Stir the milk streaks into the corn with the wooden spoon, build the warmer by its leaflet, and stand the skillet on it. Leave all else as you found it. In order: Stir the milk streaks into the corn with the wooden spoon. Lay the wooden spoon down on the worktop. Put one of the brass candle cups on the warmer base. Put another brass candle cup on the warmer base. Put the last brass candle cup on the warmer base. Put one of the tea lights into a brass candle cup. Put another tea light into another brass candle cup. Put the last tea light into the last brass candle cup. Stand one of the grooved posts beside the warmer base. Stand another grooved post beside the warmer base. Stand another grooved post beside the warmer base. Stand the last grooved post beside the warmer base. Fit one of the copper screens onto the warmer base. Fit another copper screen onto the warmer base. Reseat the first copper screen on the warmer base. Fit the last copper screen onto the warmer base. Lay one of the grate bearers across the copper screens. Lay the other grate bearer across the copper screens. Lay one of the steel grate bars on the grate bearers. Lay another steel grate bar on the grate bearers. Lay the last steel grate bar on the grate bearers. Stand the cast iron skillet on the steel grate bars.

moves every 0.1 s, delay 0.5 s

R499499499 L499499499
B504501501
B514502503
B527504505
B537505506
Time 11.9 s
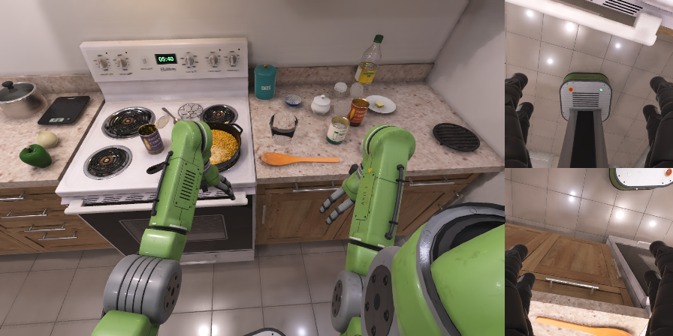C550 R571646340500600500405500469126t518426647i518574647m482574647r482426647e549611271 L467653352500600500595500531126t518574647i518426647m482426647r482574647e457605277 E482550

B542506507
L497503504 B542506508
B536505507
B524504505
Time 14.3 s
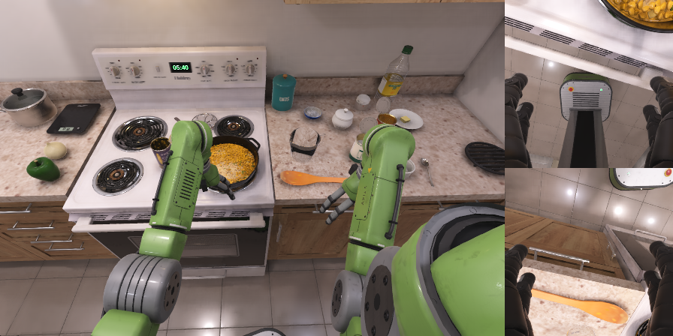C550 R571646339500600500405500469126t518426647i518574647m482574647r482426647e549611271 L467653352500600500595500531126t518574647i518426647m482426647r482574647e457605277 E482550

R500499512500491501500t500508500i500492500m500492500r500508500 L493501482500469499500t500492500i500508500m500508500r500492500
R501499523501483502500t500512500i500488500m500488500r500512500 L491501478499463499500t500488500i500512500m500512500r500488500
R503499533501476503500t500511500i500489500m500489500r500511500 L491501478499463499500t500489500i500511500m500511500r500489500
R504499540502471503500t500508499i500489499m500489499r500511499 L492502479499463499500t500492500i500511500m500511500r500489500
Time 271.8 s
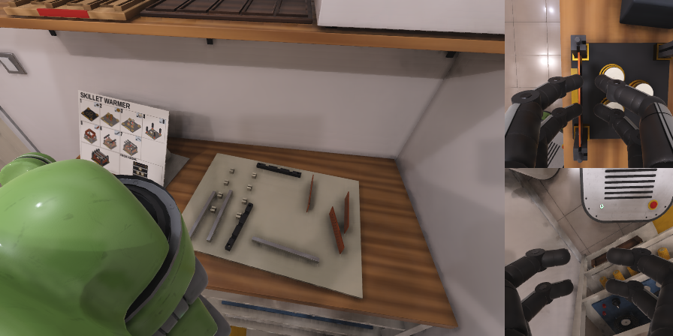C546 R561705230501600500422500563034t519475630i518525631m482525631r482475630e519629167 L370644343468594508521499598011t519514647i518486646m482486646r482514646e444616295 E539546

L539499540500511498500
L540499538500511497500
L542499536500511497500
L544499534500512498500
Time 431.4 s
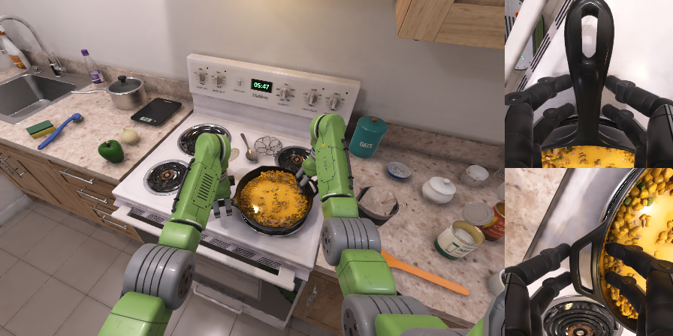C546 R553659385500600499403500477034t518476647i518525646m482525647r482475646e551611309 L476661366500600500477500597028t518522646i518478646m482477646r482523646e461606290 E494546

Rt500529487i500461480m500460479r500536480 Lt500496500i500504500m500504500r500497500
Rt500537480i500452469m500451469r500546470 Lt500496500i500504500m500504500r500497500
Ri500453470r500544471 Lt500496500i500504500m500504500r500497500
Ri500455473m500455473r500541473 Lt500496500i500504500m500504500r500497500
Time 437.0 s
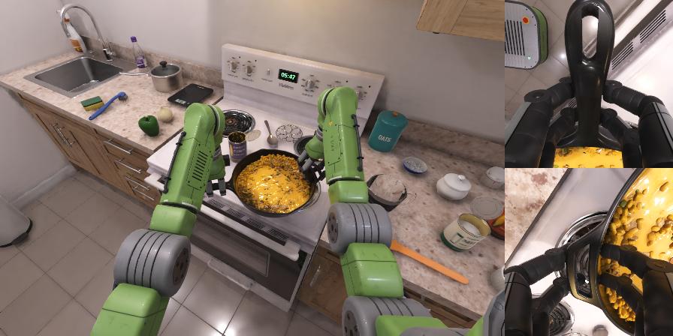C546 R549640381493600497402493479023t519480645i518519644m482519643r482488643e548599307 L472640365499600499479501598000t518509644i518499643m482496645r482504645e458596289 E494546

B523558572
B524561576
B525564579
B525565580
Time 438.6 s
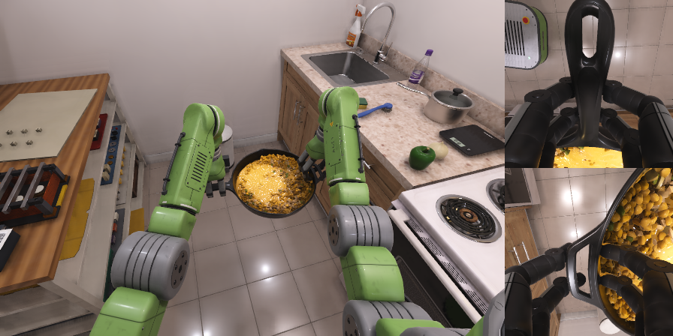C546 R551638381494600498402494479023t519480645i518519644m482519643r482488643e553599306 L474640364501600500479500598000t518509644i518499643m482496645r482504645e462595289 E494546

B506493509
B511490516
B515486523
B519482530
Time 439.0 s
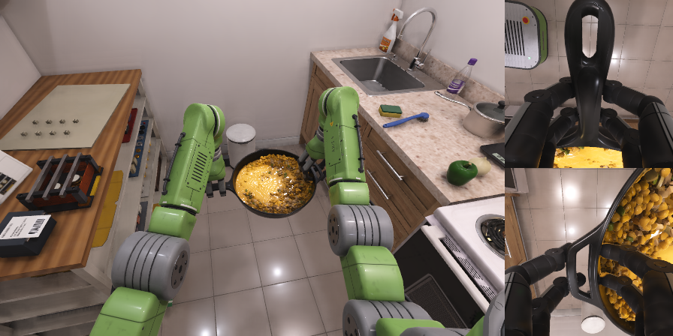C546 R552638381495600498402494479023t519480645i518519644m482519643r482488643e554599307 L475640365501600500479500598000t518509644i518499643m482496645r482504645e463595289 E494546

B523479536
B527476542
B530473547
B534469553
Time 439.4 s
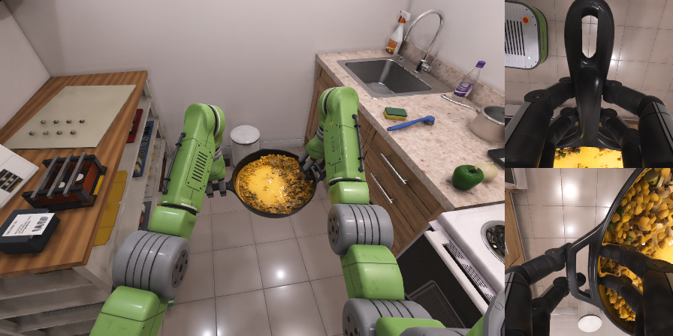C546 R551638382494600498402494479023t519480645i518519644m482519643r482488643e551599310 L474639366500600500479500598000t518509644i518499643m482496645r482504645e460595292 E494546

B538466558
B541464562
B543462566
B546460571
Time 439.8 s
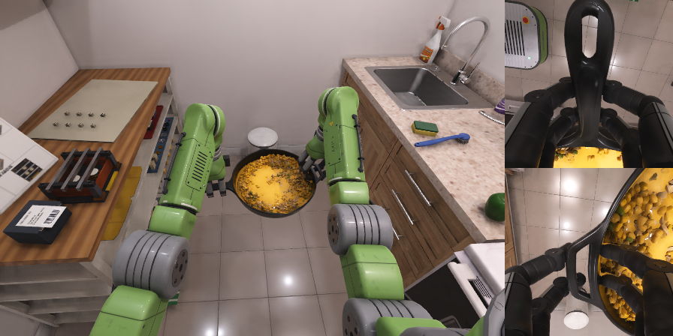C546 R551638382494600498402494479023t519480645i518519644m482519643r482488643e552599308 L474640365500600500479500598000t518509644i518499643m482496645r482504645e461595290 E494546

B549458575
B552456578
B553455580
B554455581
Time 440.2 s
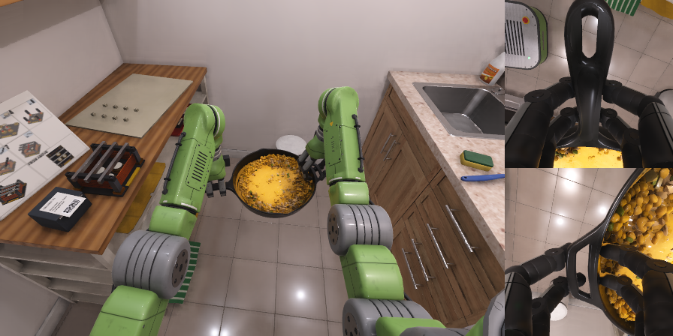C546 R551638382494600499402494479023t519480645i518519644m482519643r482488643e551599308 L474640365500600500479500598000t518509644i518499643m482496645r482504645e460595291 E494546

B555454583
B556453585
B556452585
B557452585
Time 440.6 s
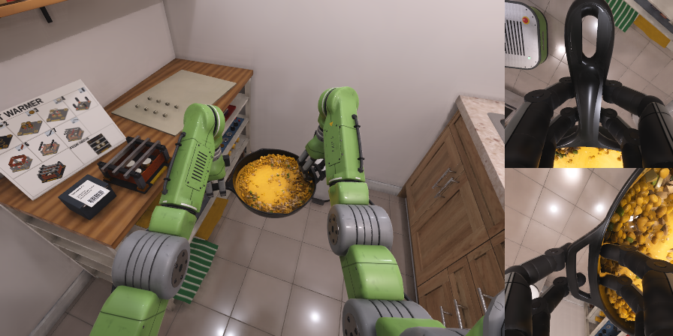C546 R550638382494600499402494479023t519480645i518519644m482519643r482488643e551599308 L474640365500600500479500598000t518509644i518499643m482496645r482504645e460595291 E494546

B556453584
B555453583
B554454581
B553455580
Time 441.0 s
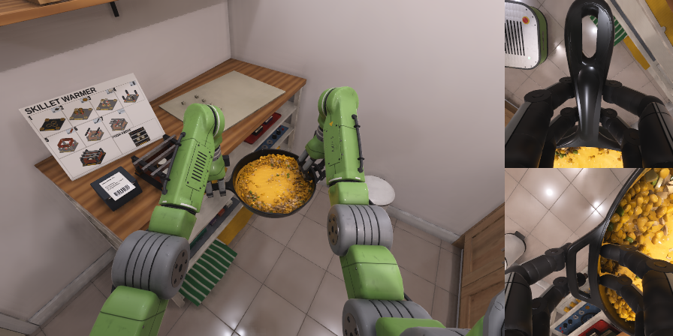C546 R550638382494600499402494479023t519480645i518519644m482519643r482488643e551599308 L474640365500600500479500598000t518509644i518499643m482496645r482504645e460595290 E494546

Le500493502 B551457577
Le500493502 B548459574
Le500495504 B546460570
Le501496504 B544462567
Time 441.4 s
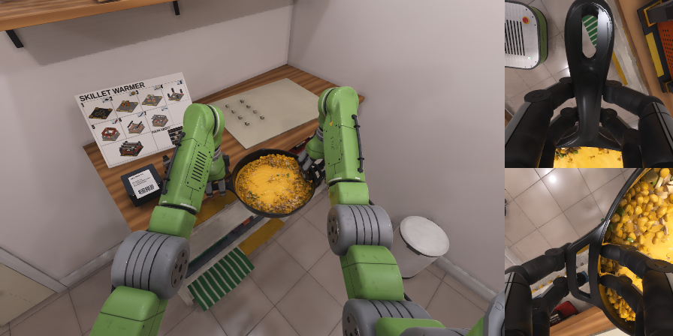C546 R550638381494600499402494479023t519480645i518519644m482519643r482488643e551599308 L474640365500600500479500598000t518509644i518499643m482496645r482504645e460595290 E494546

Le501495503 B541465562
Le501495504 B537467557
Le501496505 B533469552
Le501496505 B530473547
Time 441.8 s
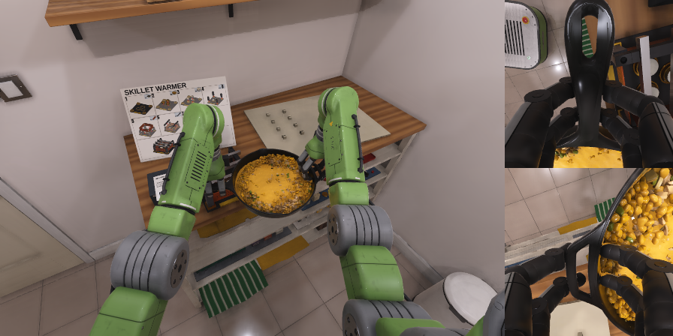C546 R550638381494600498402494479023t519480645i518519644m482519643r482488643e551599307 L474640365500600500479500598000t518509644i518499643m482496645r482504645e460595289 E494546

Le500495505 B527476541
Le500495505 B523479535
Le500496505 B518483529
Le500496505 B514487523
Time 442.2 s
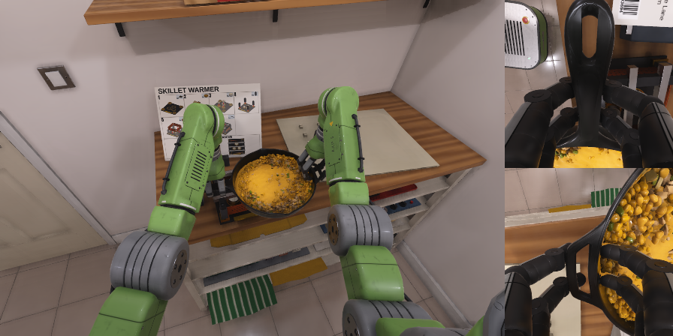C546 R550638381494600498402494479023t519480645i518519644m482519643r482488643e551599307 L474639365500600500479500598000t518509644i518499643m482496645r482504645e460595289 E494546

Le500495505 B510490516
Le500495505 B506494510
Le500495505
Le500496505
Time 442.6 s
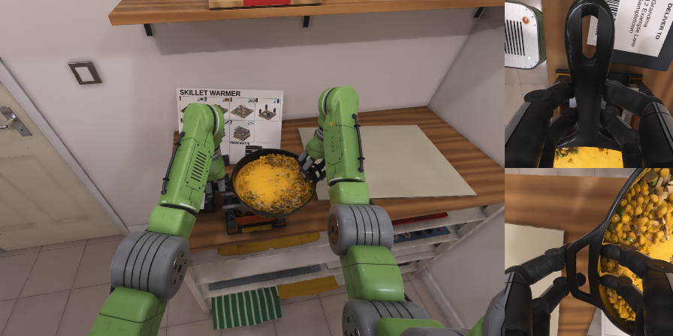C546 R550638381494600498402494479023t519480645i518519644m482519643r482488643e551599307 L474639365500600500479500598000t518509644i518499643m482496645r482504645e460595289 E494546

Le500496505
Le500495505
Le500495505
Le500495503
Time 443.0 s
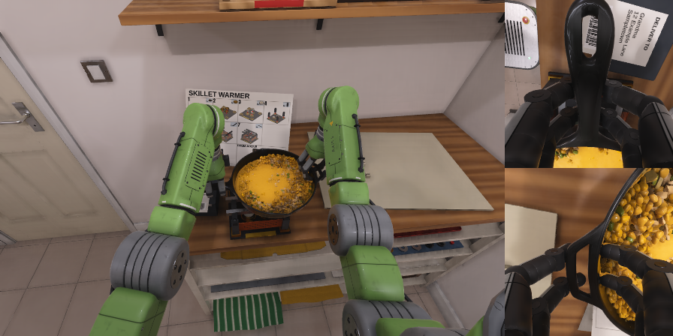C546 R550638381494600498402494479023t519480645i518519644m482519643r482488643e551599307 L474639364500600500479500598000t518509644i518499643m482496645r482504645e460595289 E494546

Le500496504
Le500496504
Le500496504
Le500495504
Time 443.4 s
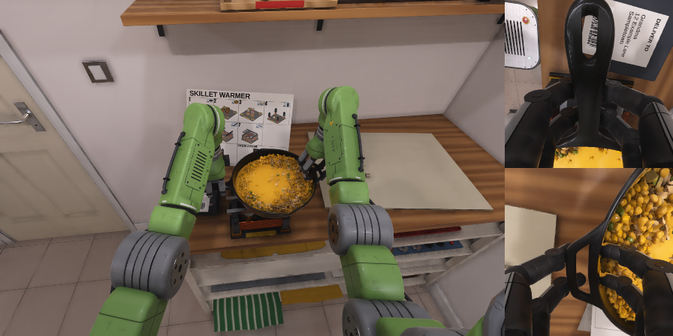C546 R551638381494600498402494479023t519480645i518519644m482519643r482488643e552599308 L474639365500600500479500598000t518509644i518499643m482496645r482504645e461595290 E494546

R499495496500500500500 L499492496500500500500
L499493497
Rt499534481i500457474m500457475r500534476
hold
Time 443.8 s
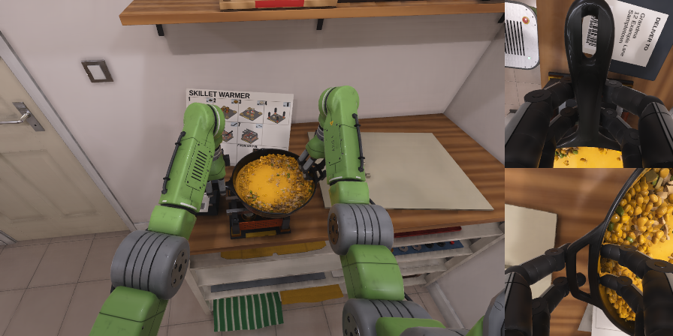C546 R551638381494600498402494479023t519480645i518519644m482519643r482488643e552599308 L474639365500600500480500598000t518509644i518499643m482496645r482504645e461595289 E494546

hold
hold
R499494497
hold
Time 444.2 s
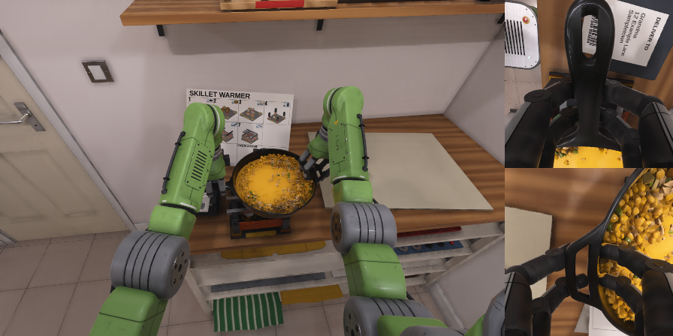C546 R550638381489599496403488478021t519481645i518517643m482517643r482492641e553598308 L474639365500600500480500598000t518509644i518499643m482496645r482504645e460595290 E494546

hold
hold
hold
hold
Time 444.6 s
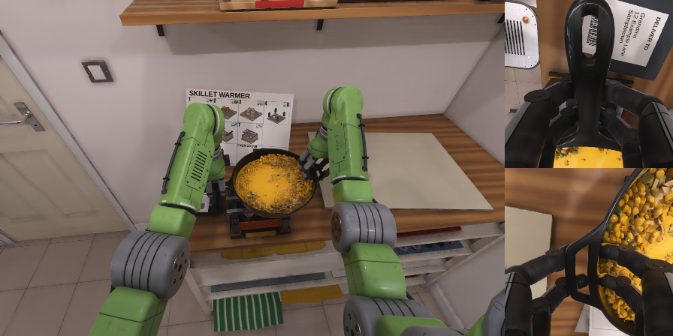C546 R550638381489599497403488479021t518481645i518517643m482517643r482492641e553598308 L474639365501600500480500598000t518509644i518499643m482496645r482504645e461595290 E494546

R497495496 L496493496
R485494493 L484493493
R472494490 L471493490
R472497489 L471497489
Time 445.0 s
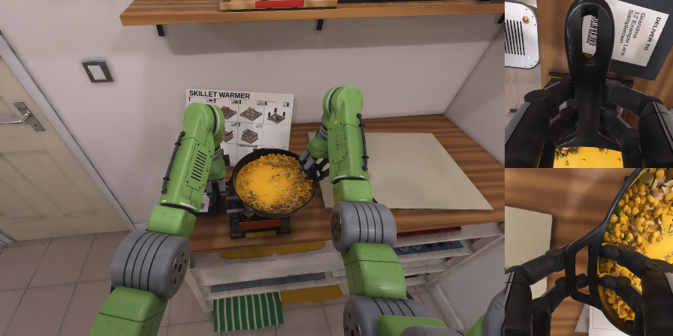C546 R550638381489599497403488479021t518481645i518517643m482517643r482492641e553598308 L474639365501600500480500598000t518509644i518499643m482496645r482504645e461595290 E494546

R479502491 L479502491
R490507495 L490506495
R498509497 L498506498
R502508498 L502505498
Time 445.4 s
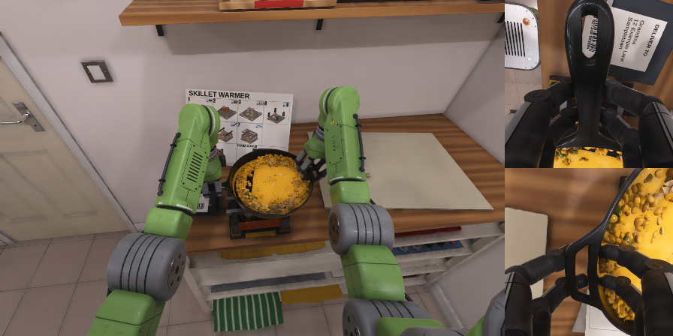C546 R544638379489599497403488479021t518481645i518517643m482517643r482492641e549599307 L468639363500600500480500598000t518509644i518499643m482496645r482504645e457595287 E494546

R502505498 L502503497
R500500497
Re494483495
R498495496503501492500
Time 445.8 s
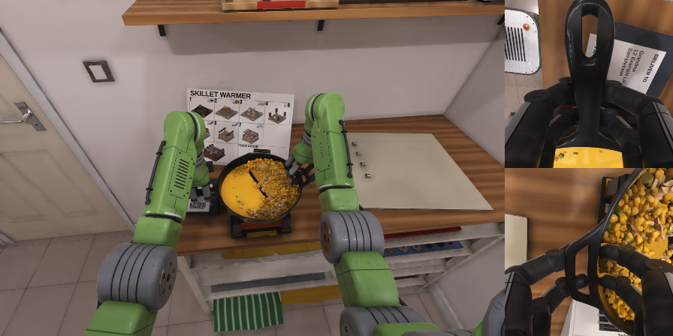C546 R540642378490599497403489479021t518481645i518517643m482517643r482492641e549603306 L463644362501600500480500598000t518509644i518499643m482496645r482504645e457598286 E494546

R499496497
Re495481498
L500494498
hold
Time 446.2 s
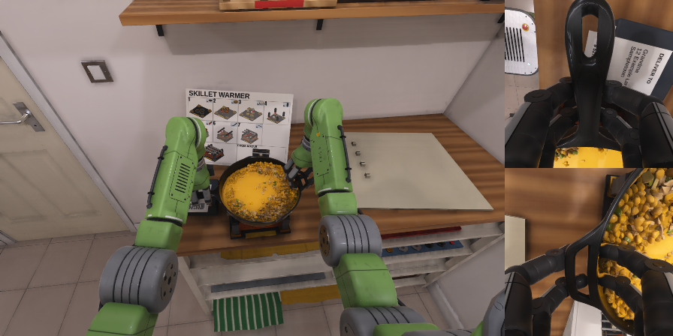C546 R539644378489599497403489479020t518481645i518517643m482517643r482492641e548605305 L463646362501600500480500598000t518509644i518499643m482496645r482504645e456600286 E494546

R500499497501500495500t500527487i500467483m500467483r500526485 L500500497t500477486i500532477m500535475r500467476
Rt500509497i500487496m500487496r500510496 Lt500492496i500512494m500513494r500487494
Rt500499500i500500501m500500501r500501500 Lt500501500i500500501m500500501r500500501
R499497498t500499500i500501500m500501500r500501499 L499499497t500501500i500499500m500499500r500501500
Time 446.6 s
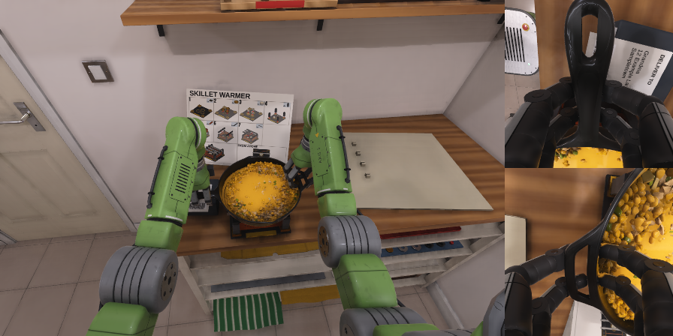C546 R539644378490599497403490479021t518480645i518517643m482517643r482492641e548605305 L463646362501600500480500598000t518509644i518499643m482496645r482504645e456600286 E494546

Rt500500499i500501500m500502500r500503498 Lt500501500i500498500m500499499r500501499
Rt500499500i500501500m500501500r500503498 Lt500501500m500499499r500501499
Rt500495500i500505501m500506501r500497499 Lt500505500i500492500m500494500r500506500
Rt500489501i500513502m500513503r500484501 Lt500514501i500481502m500485501r500514501
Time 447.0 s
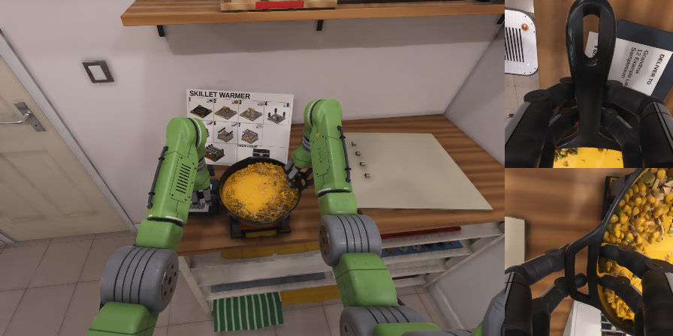C546 R539645378490599496403490479024t518478646i518518644m482517643r482487644e548605306 L463646363500600500480500598000t518511645i518498644m482494646r482506646e456600287 E494546

Rt500488500i500513502m500514502r500481500 Lt500518501i500477502m500480500r500519501
Rt500494500i500508501m500508501r500482500 Lt500513501i500482502m500484500r500516501
Rt501500500i500503501m500503501r500490501 Lt500504501
Rr500499502
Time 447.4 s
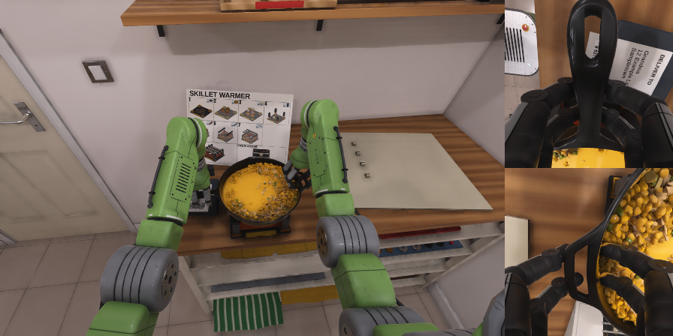C546 R539645379493600497403493479030t518475646i518521644m482521644r482483645e547605306 L463646363500600500480500598002t518513645i518495644m482492646r482509645e456600287 E494546

Rt500501500r500503501 Lt500499500i500498500r500502500
Rr500504500 Lm500499500
R500497498 L500497499
R500488498 L500489498
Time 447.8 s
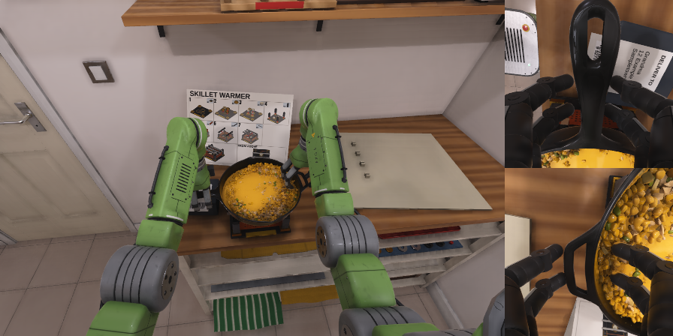C546 R539644379494600498403494479051t518466646i518532646m482533646r482463645e547605307 L463646363500600500480500598041t518530646i518473646m482473646r482527646e456600288 E494546

R501479499 L500479498
R502474499 L499474499
R502474498 L499473499
R501476495 L500474499
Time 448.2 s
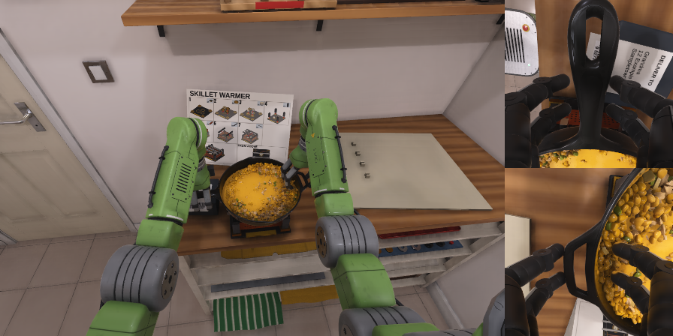C546 R539644379494600498403494479050t518467646i518533647m482533647r482466646e547605306 L463646363500600500479500598041t518529647i518471646m482471646r482529647e456600287 E494546

R502478490 L500476499
R503480483 L500485498
R503483479500500500500
R501490485
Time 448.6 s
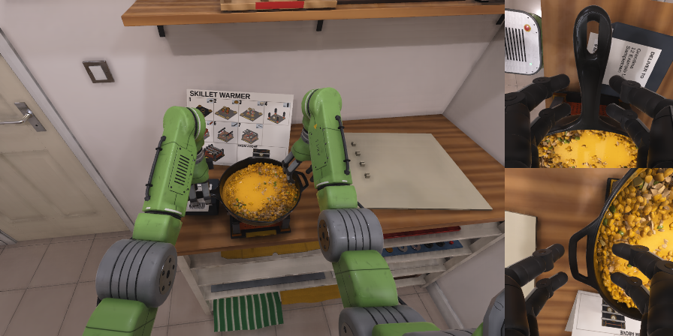C546 R540634379494600498403494479050t518467646i518533647m482533647r482467646e547598307 L463637363500600500480500598042t518529647i518471646m482471646r482529647e456594288 E494546

R500496493
hold
hold
hold
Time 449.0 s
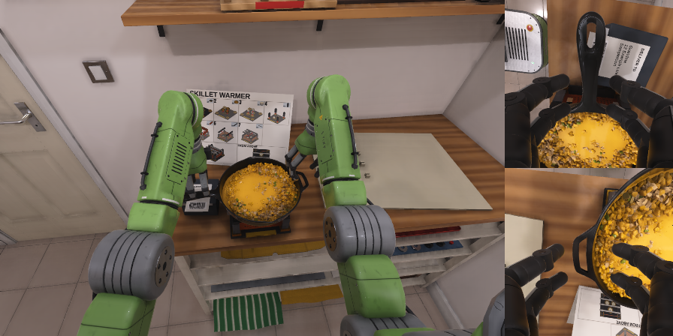C546 R541626373494600499402494479050t518467646i518533647m482533647r482467646e548591301 L463630363500600500479500598042t518529647i518471646m482471646r482529647e456589289 E494546

hold
hold
L499500498
L499501498
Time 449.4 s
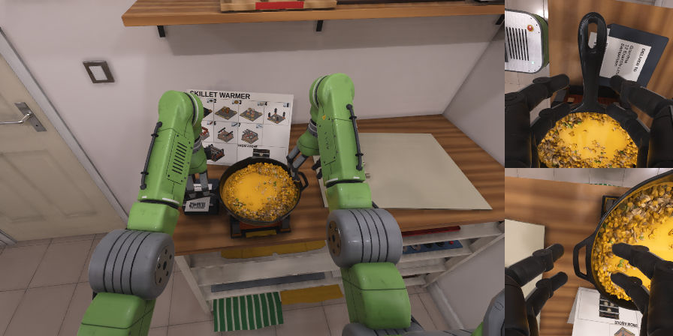C546 R541626372494600498402494479050t518467646i518533647m482533647r482467646e548590300 L463630363500600500480500598042t518529647i518471646m482471646r482529647e456589289 E494546

hold
L500500499
hold
B498500500
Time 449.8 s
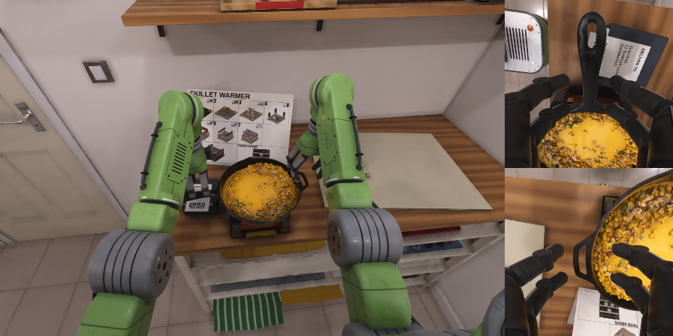C546 R541625372494600498402494479050t518467646i518533647m482533647r482467646e548590300 L463630363500600500480500598042t518529647i518471646m482471646r482529647e456589289 E494546

B488500500
B473500500
B459500500
B449500500
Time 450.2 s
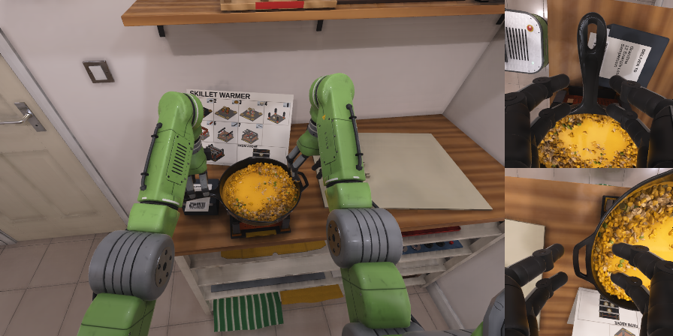C546 R541625372494600498402494479050t518467646i518533647m482533647r482467646e548590300 L463631363500600500480500598042t518529647i518471646m482471646r482529647e456590289 E494546

B444500500
B444500500
B451500500
B461500500
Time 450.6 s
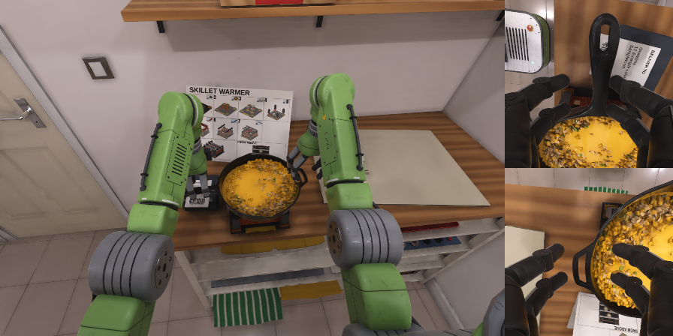C546 R542626370494600498402494479050t518467646i518533647m482533647r482467646e548589296 L463632361500600499479501598042t518529647i518471646m482471646r482529647e457589284 E494546

B476500500
B491500500
hold
hold
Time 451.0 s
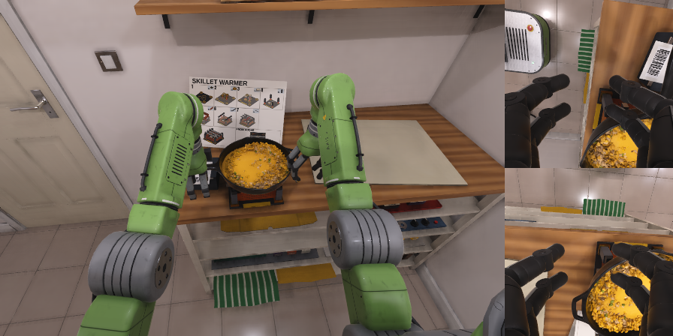C545 R541625373494600499402494479050t518467646i518533647m482533647r482467646e547590303 L463630364500600501480499598042t518529647i518471646m482471646r482529647e456590292 E494546

hold
hold
hold
hold
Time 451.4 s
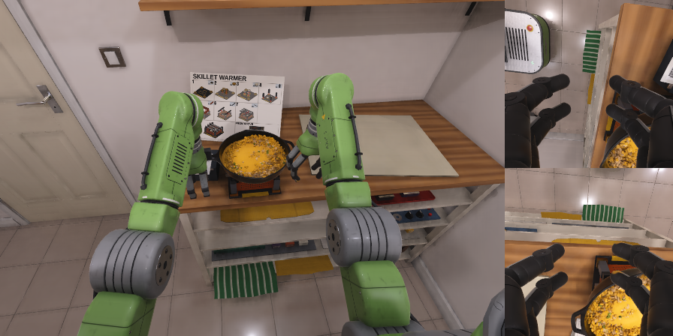C546 R541625373494600499402494479050t518467646i518533647m482533647r482467646e547590302 L463631364500600500480500598042t518529647i518471646m482471646r482529647e456590290 E494546

hold
hold
hold
hold
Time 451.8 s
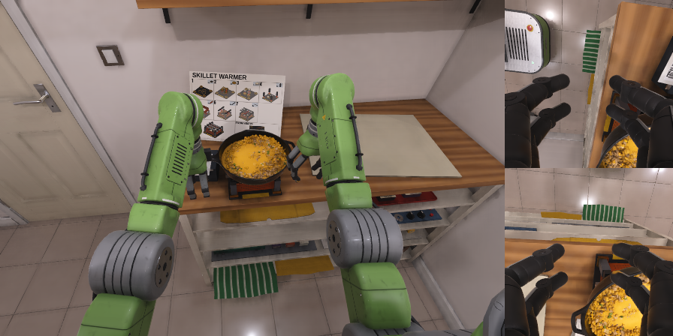C546 R541625372494600498402494479050t518467646i518533647m482533647r482467646e548590300 L463631363500600500479500598042t518529647i518471646m482471646r482529647e456590288 E494546

hold
hold
hold
hold
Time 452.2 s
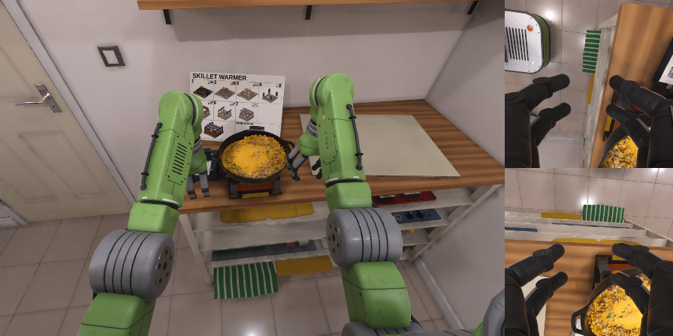C546 R541626372494600498402494479050t518467646i518533647m482533647r482467646e548590300 L463631363500600500480500598042t518529647i518471646m482471646r482529647e456590289 E494546

hold
hold
hold
hold
